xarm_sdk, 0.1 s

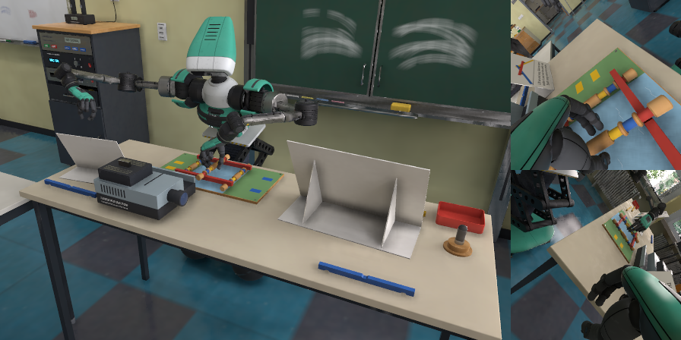R 524 -448 121, 21 6 -98, -25 97 1, 29, tips 15 25 125, 24 68 126, 7 68 126, -10 40 66, -21 39 59. L 504 239 39, 0 0 -100, -11 99 0, 31, tips 14 -23 124, 23 -70 126, 6 -70 126, -10 -42 59, -22 -40 53. Base. Camera 1723 1121 715, -79 -45 -42, -50 86 2
right.set_servo_cartesian([524.2, -447.6, 121.4, 179.5, 12.4, -165.8])
right.set_gripper_position(254)
right.move_thumb(15.1, 24.7, 124.8)
right.move_index(24.0, 68.3, 125.9)
right.move_middle(6.7, 68.5, 125.7)
right.move_ring(-9.9, 40.3, 65.8)
right.move_little(-21.1, 39.4, 59.1)
left.set_servo_cartesian([503.7, 238.5, 39.1, 179.9, 0.2, -173.5])
left.set_gripper_position(278)
left.move_thumb(14.3, -23.2, 124.3)
left.move_index(23.5, -69.6, 125.9)
left.move_middle(6.3, -69.6, 125.6)
left.move_ring(-10.0, -42.0, 58.7)
left.move_little(-21.6, -39.9, 53.3)
base.move(0.0, 0.0, 0.0)

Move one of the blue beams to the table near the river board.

right.set_servo_cartesian([512.0, -464.6, 134.9, 179.5, 12.0, -165.7])
right.set_gripper_position(255)
right.move_thumb(15.3, 24.8, 124.8)
right.move_ring(-10.0, 40.3, 65.9)
right.move_little(-21.6, 39.4, 58.4)
left.set_servo_cartesian([504.0, 238.5, 40.7, 179.9, 0.2, -173.5])
left.set_gripper_position(294)
left.move_thumb(15.3, -23.2, 124.3)
left.move_index(23.4, -71.2, 125.9)
left.move_middle(6.3, -70.8, 125.6)
left.move_ring(-10.0, -41.0, 63.7)
left.move_little(-20.8, -39.1, 56.9)
base.move(-0.2, -0.2, 0.0)
